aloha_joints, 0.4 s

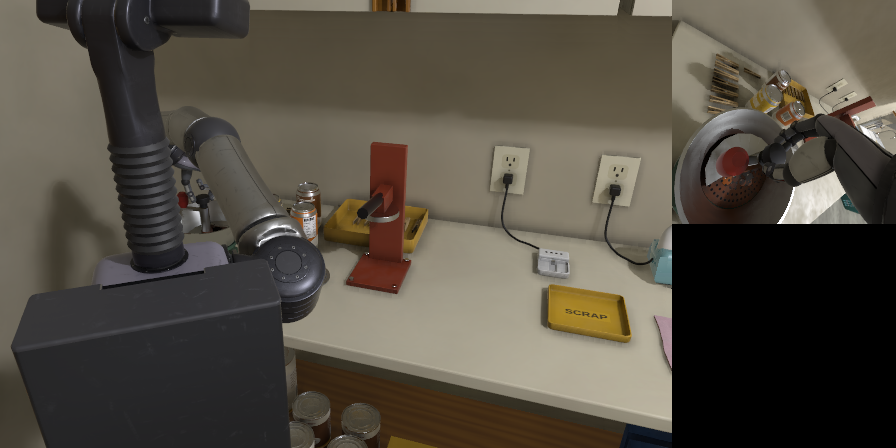R joints 123 -11 23 46 -49 -89 109, 611 -73 186, 0 0 -100, 18 -98 0, 26, tips 13 20 105, 20 59 106, 5 58 105, -8 34 55. Torso joints 746. Base. Camera -572 -48 671, 86 -25 -44, -28 -96 -2
[2.154, -0.194, 0.394, 0.803, -0.853, -1.550, 1.894, 0.33, 0.013, 0.020, 0.105, 0.020, 0.059, 0.106, 0.005, 0.058, 0.105, -0.008, 0.034, 0.055, 0.746, 0.000, 0.000, 0.000]

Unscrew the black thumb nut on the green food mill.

[2.373, 0.007, 0.496, 1.294, -1.086, -1.069, 1.575, 0.12, 0.014, 0.042, 0.098, 0.019, 0.048, 0.102, 0.005, 0.048, 0.101, -0.008, 0.034, 0.051, 0.746, 0.000, 0.000, 0.000]
